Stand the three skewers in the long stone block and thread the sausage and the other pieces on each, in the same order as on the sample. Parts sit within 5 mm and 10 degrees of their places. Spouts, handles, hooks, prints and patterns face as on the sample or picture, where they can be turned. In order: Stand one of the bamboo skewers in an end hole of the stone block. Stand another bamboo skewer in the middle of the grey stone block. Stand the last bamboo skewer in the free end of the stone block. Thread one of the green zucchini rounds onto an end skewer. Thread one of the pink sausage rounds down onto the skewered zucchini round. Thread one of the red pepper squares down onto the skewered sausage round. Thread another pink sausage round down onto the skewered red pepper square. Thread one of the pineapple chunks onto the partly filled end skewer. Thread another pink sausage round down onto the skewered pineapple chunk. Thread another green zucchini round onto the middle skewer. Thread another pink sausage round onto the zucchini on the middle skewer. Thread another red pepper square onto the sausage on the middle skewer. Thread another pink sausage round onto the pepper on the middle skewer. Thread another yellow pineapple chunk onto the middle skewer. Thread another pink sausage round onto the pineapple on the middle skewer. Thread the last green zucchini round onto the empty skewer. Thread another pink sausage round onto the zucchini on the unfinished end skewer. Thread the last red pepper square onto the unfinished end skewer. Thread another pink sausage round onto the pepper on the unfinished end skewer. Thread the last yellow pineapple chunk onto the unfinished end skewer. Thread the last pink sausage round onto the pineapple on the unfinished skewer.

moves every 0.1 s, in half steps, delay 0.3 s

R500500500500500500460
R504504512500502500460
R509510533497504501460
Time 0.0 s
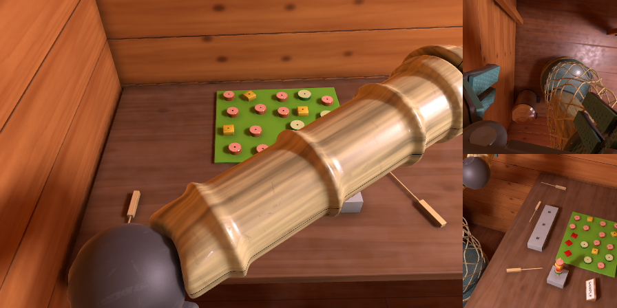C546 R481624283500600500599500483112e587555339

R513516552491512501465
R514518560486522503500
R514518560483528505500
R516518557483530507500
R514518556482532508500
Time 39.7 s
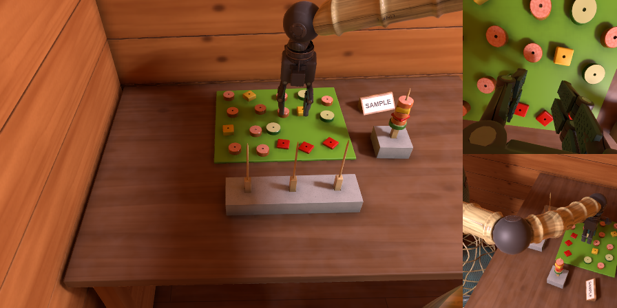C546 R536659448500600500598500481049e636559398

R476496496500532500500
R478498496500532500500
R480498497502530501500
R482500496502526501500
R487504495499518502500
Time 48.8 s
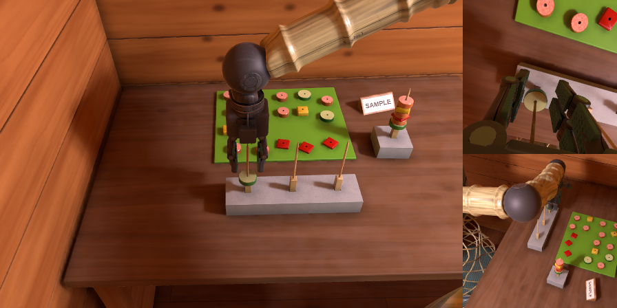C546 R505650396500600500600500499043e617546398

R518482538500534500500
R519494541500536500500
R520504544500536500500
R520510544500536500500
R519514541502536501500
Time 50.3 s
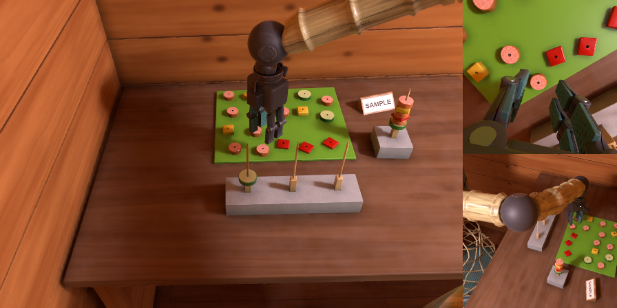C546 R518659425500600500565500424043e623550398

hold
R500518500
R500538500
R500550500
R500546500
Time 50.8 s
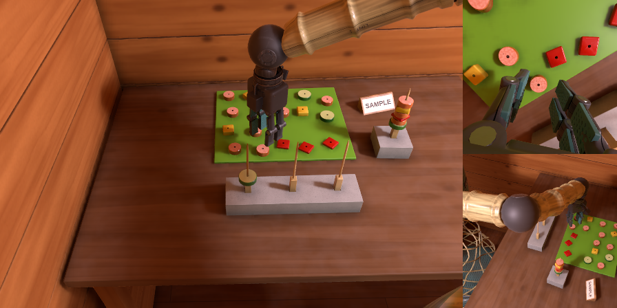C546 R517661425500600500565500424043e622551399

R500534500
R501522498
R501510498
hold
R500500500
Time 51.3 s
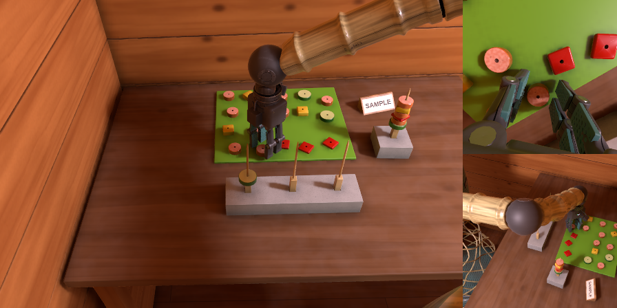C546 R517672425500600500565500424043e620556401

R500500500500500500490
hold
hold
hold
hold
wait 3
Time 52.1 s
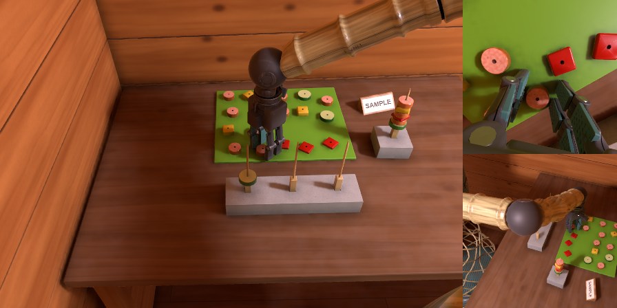C546 R518673425500600500565500424034e620557401

R498488499
R498468499
R498448493500494500500
R495434483500484500500
R490434475500476500500
R487438470500470500500
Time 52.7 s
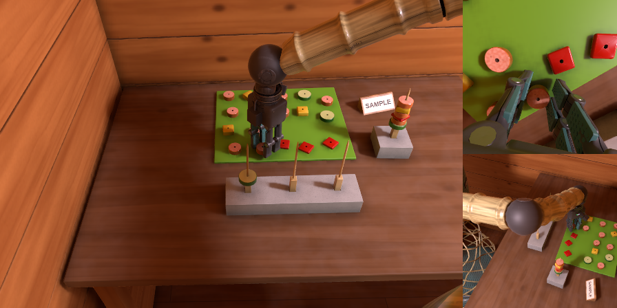C546 R517668424500600500565500424033e622553400

R487444466500466500500
R486444463500464500500
R486446463501464498500
R484448462499466497500
R484448462498466499500
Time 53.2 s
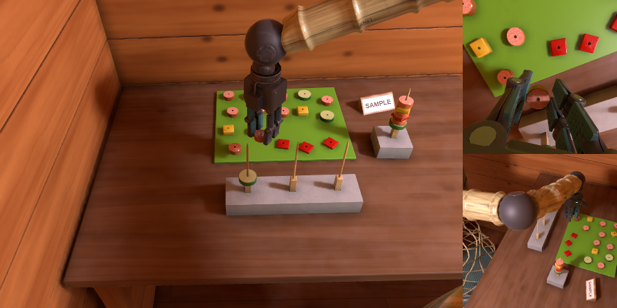C546 R515651417500600500583501444033e624546397

R485448460500464500500
R486448461500464500500
R485450459498466499500
R483452458498470499500
R483456458500472500500
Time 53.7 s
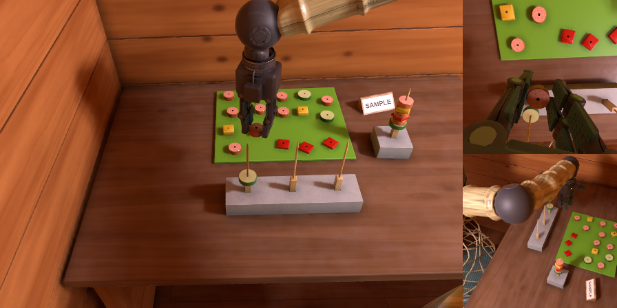C546 R511636406500600501597500476033e624539394

R485468459500480500500
R486486463500490500500
R489498477
hold
hold
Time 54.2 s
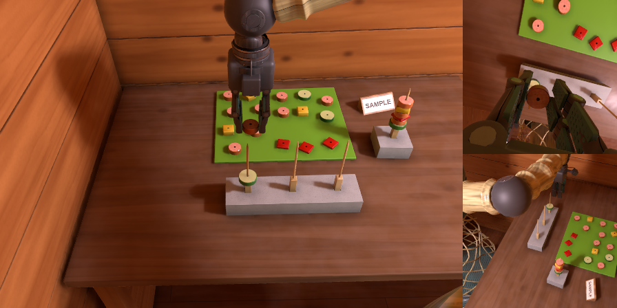C546 R507625395500600500600500500033e622534393

hold
hold
R498500487
R498500476
R498502476
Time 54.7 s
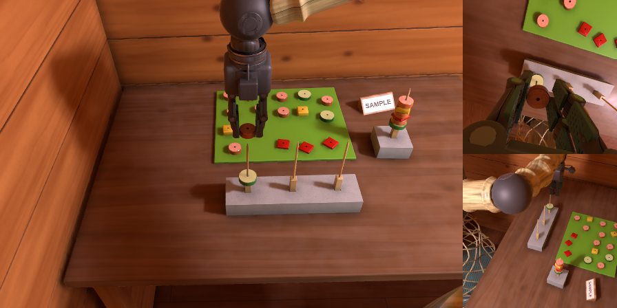C546 R506625393500600500600500501033e621534393

R499504485
R501508492
R499514497
R498522499
R500526500498500499506
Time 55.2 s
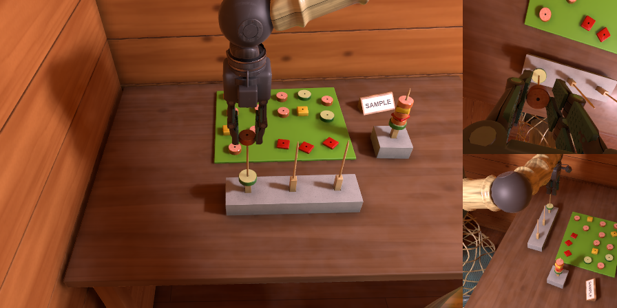C546 R505626389500600501600500501033e621534392

R500518500
R500506500
hold
R499494497
R499472491
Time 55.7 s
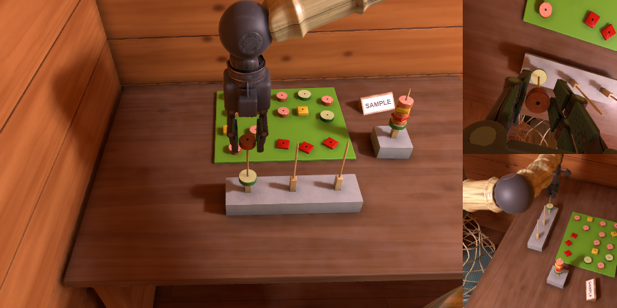C546 R505631389500600499600500501039e620536394

R499452485
R500466487
hold
hold
R499502502500500500477
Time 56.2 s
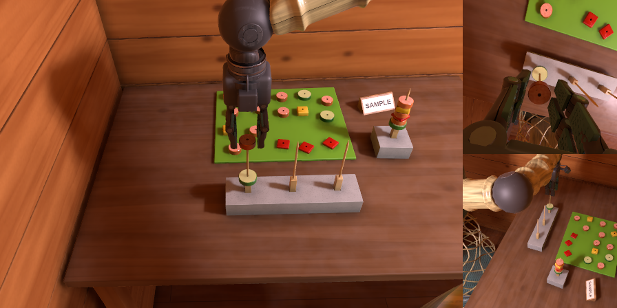C546 R505624386500600500600500501039e621532392

hold
hold
hold
hold
hold
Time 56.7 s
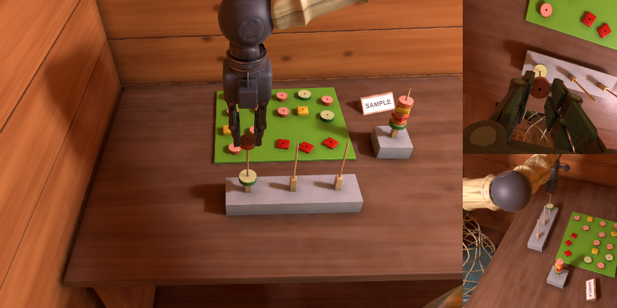C546 R505624386500600500600500501016e621533392

hold
hold
R500524500e497518509
R500552500
R500572500
R500588500
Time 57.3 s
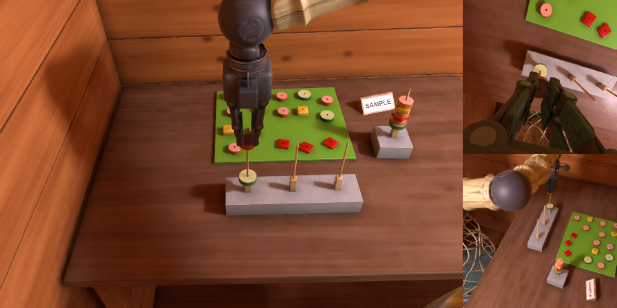C546 R505625386500600500600500501016e620534393

R500586500
R500574500
R501554498
R501534498
R500518500
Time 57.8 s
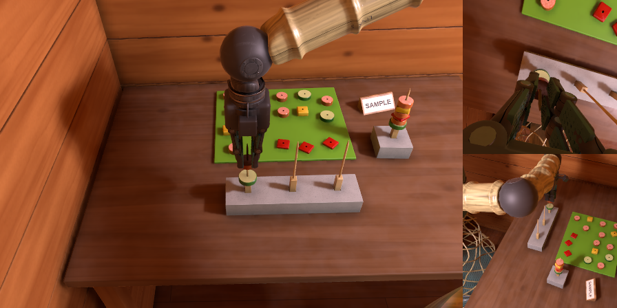C546 R505644387500600500600500501016e616543397

hold
R501506498
hold
hold
R501498503
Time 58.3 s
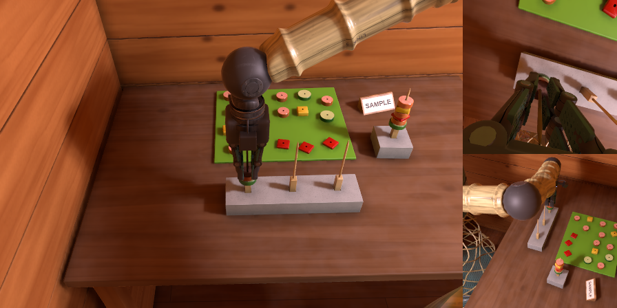C546 R505649386500600500600500501016e616545398

R501492509500500500525
R500488530
R500488553
R511496570500502500500
R525506577500506500500
R543516581500512500500
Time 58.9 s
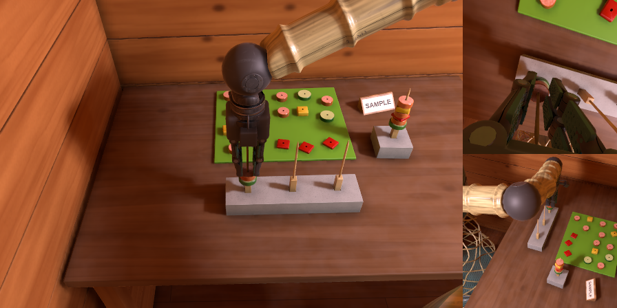C546 R505648391500600500600500501040e617545397

R557524582502516501500
R564530583502518501500
R564530583501518498500
R558530576501514498500
R549530564502512501500
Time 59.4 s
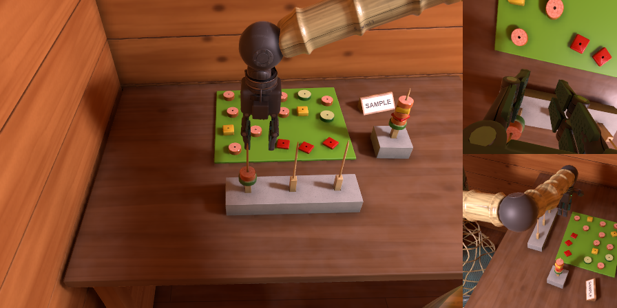C546 R516652413500600500600500491041e629550398

R534528542502508501500
R518524521
R505514508501502498500
hold
hold
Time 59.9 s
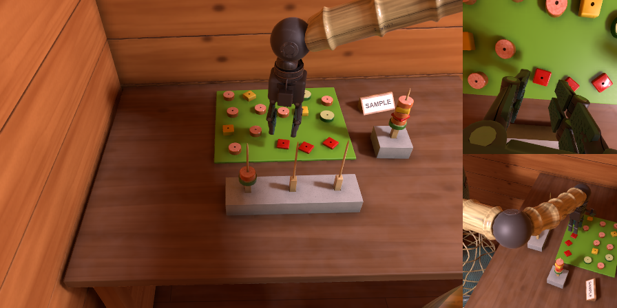C546 R530660430500600500598500480041e636556398

hold
hold
hold
R498518495
R496536492500498500500
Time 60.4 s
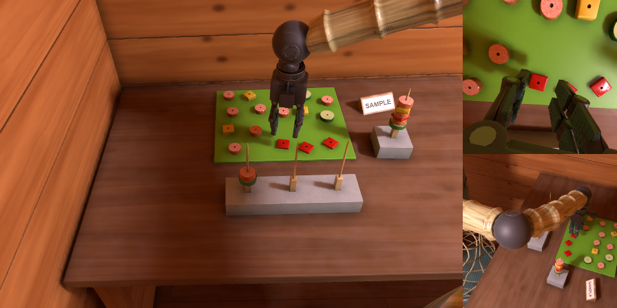C546 R530661431500600500598500479041e635556398

R498546495
R498544499502498501500
R499534497
R498520499
R500508500
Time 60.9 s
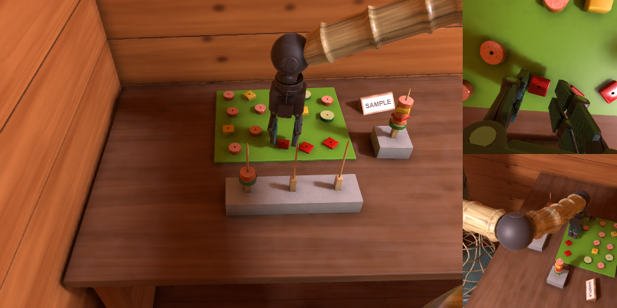C546 R530670430500600500598500480041e633560399

R500502500
hold
R500500500500500500482
hold
hold
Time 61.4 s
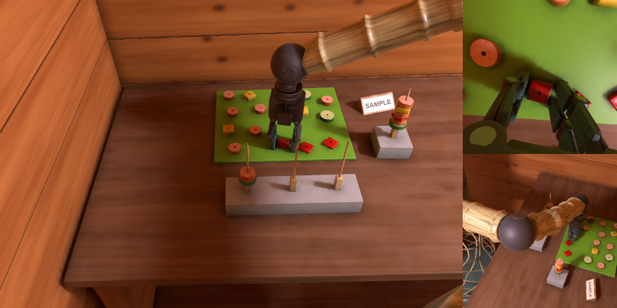C546 R530673430500600500598500480041e633561400

hold
R498496499
R499476497500500500492
R496450492
R485426476500496500500
R473416458500492500500
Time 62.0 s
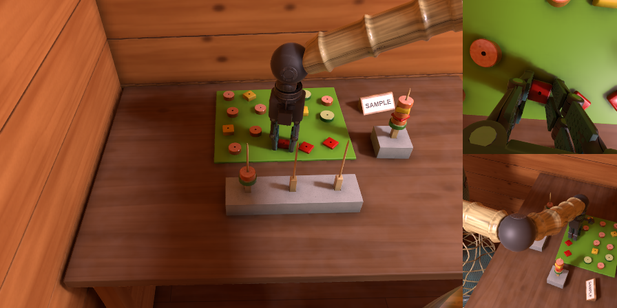C546 R529672430500600500598500480030e633560399

R464416447500490500500e495460490
R461420437498488499500e488462491
R459424432498488499500e482460491
R457424431498488499500
R456426429498488499500
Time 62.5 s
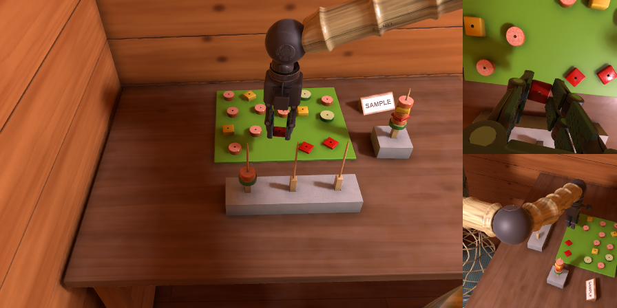C546 R523652420500600501599500487030e633549396

R457428429498488499500
R460436434500490500500
R462450440500492500500
R468470452
R477490464
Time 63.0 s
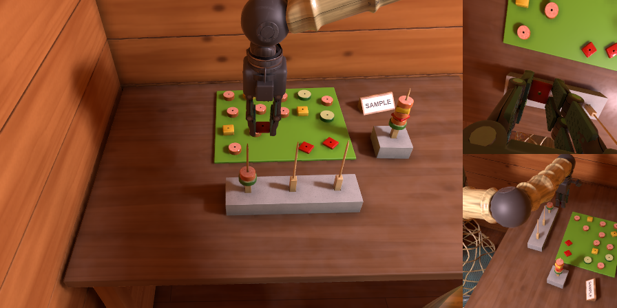C546 R512631401500600500600500498030e626537393

R489498483
hold
R500500500
hold
R499500497
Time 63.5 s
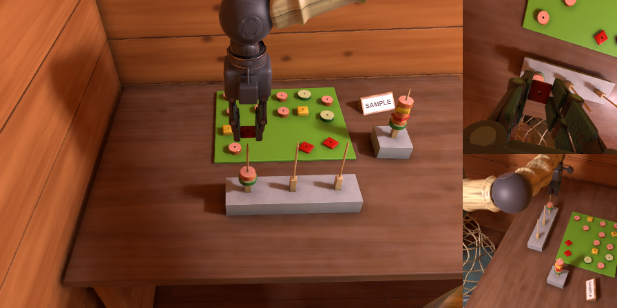C546 R506626391500600500600500501030e621534393

R498500487
R498500476
R498502476
R499504480
R499508491
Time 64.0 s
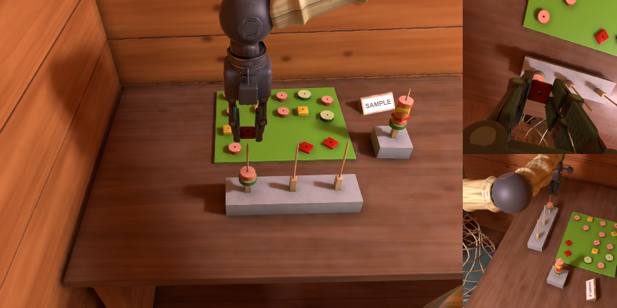C546 R506626389500600500600500500030e621534392

R501510498
R500514500
R500518500
R500530500
R500544500
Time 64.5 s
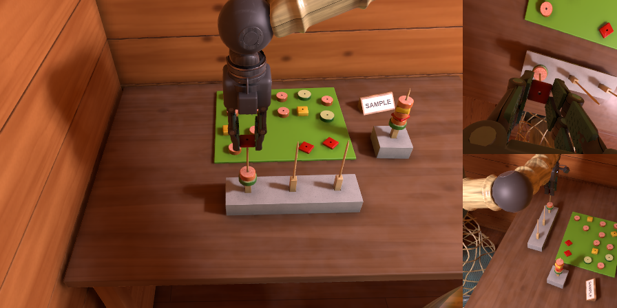C546 R505628386500600500600500500030e620534393

R500562500
R500572500
R500568500
R500556500
R501540498
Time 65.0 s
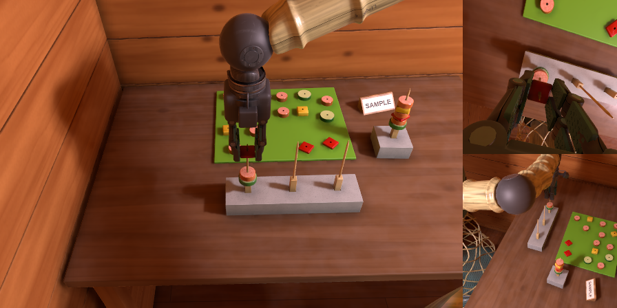C546 R505639386500600500600500501030e617539395

R501526498500500500510
R500514500500500500509
hold
hold
R499498497
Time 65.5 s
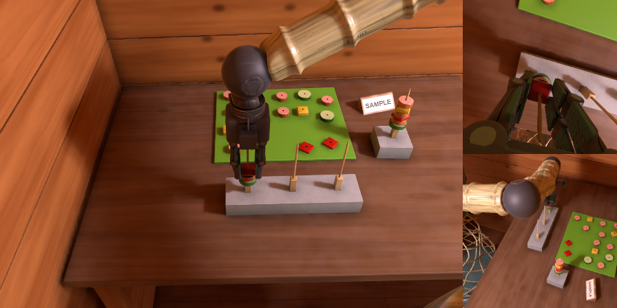C546 R506649386500600500600500500038e615544397

hold
hold
R500488523500500500504
R500476547
R497474561
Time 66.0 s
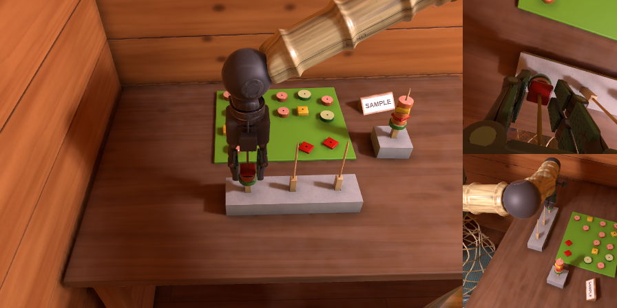C546 R505650386500600500600500500039e615544397

R495484568
R487506576
R480526584
R478538585
R478540584
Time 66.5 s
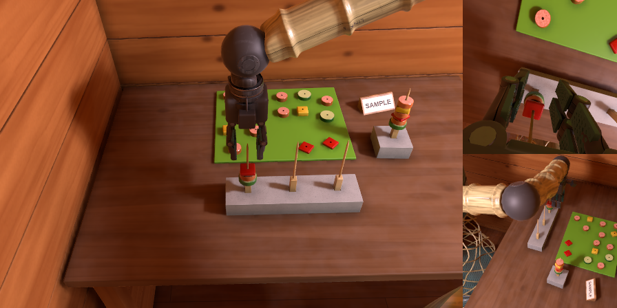C546 R505645401500600500600500500043e616545398

R480538574
R482536562
R488532538
R493526519
R497514508
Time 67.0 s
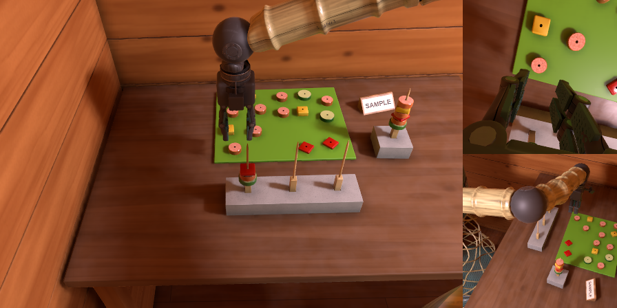C546 R499655423500600499600500500043e608555401

hold
hold
hold
R501518498
R501538498
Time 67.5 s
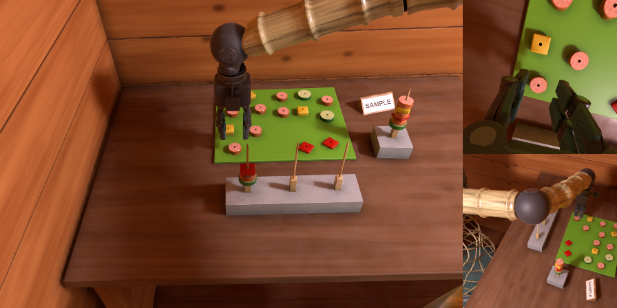C546 R498660428500600500600500500043e607558402

R500550500
R500548500
R498536499
R499522497
R500510500
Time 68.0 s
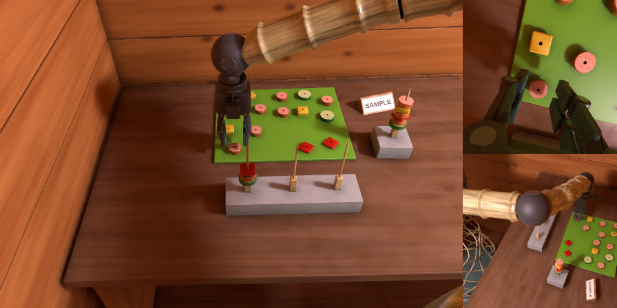C546 R498668428500600500600500500043e605562403

R500502500
hold
R500498500500500500489
hold
hold
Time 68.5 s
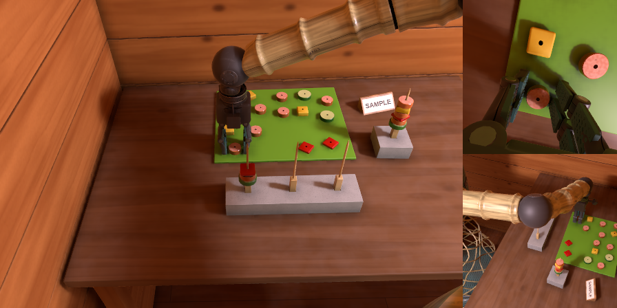C546 R498673427500600500600500500043e604564403

hold
R499496497
R499478497
R501456496
R504432482
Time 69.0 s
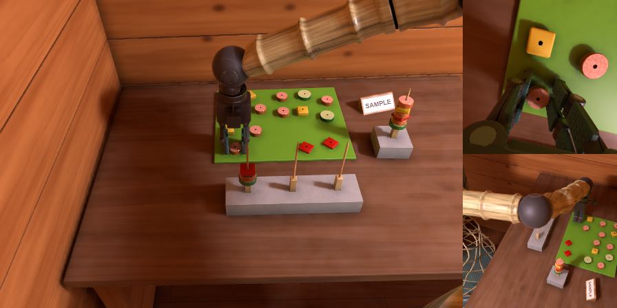C546 R498673427500600500600500500033e604564403

R506418466
R510414455
R513416445
R513420441
R512422436
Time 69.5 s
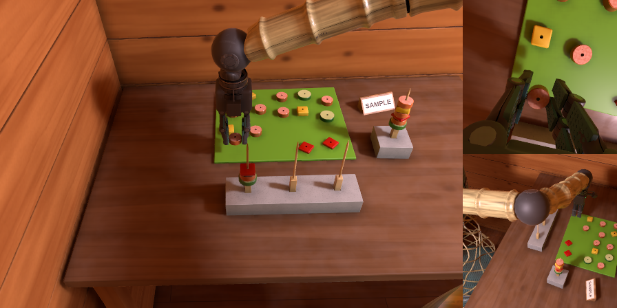C546 R499656422500600500600500500033e610553401

R513422435
R515424435
R514434437
R512450443
R510472455
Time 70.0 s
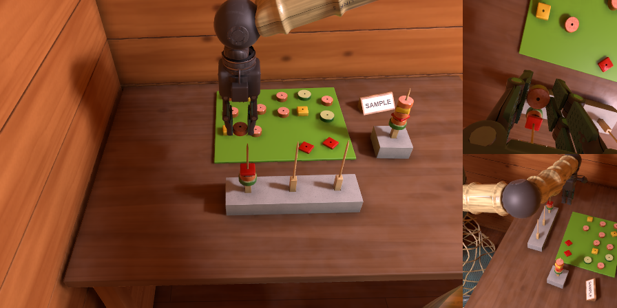C546 R503634406500600501600500501033e618539395

R506490466
R502500482
hold
hold
hold
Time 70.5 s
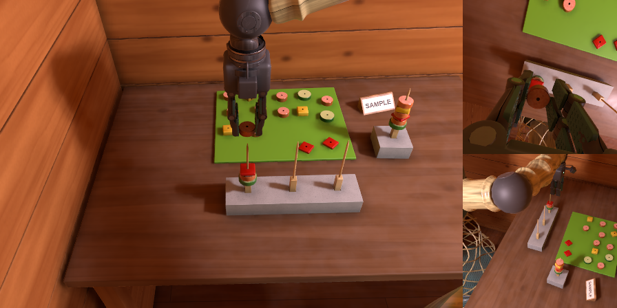C546 R506625393500600501600500500033e621534392

R500500487
R500502477
R498502476
R497504484
R499508491
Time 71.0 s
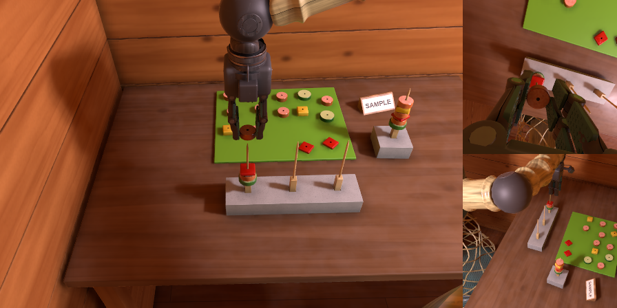C546 R506626390500600500600500501033e621533392

R501514498
R500520500
R500524500500500500506
R500518500
hold
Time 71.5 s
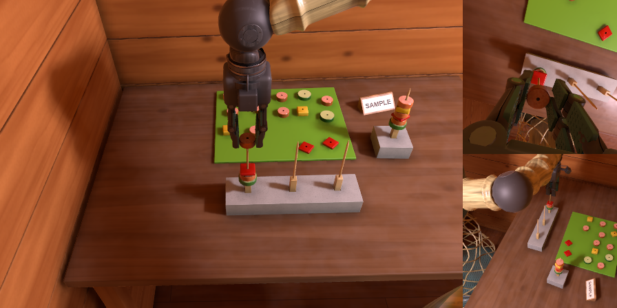C546 R505629388500600500600500500033e620534393

hold
R499494497
R499472491
R499454485
R500466487
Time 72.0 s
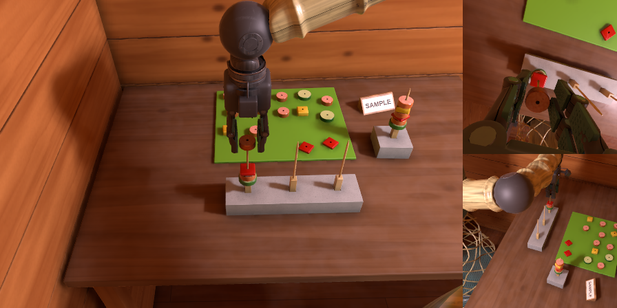C546 R505630388500600500600500501039e619535393

hold
R499504502
R499504502500500500477
hold
hold
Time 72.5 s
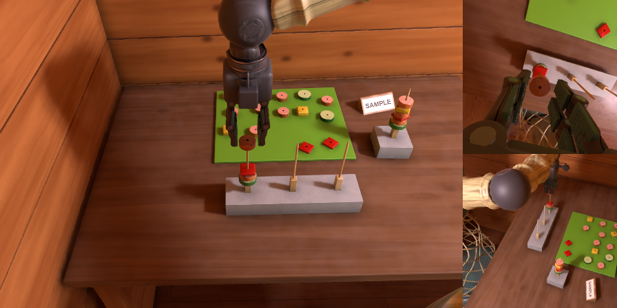C546 R505624386500600500600500500039e620532392

hold
hold
hold
hold
hold
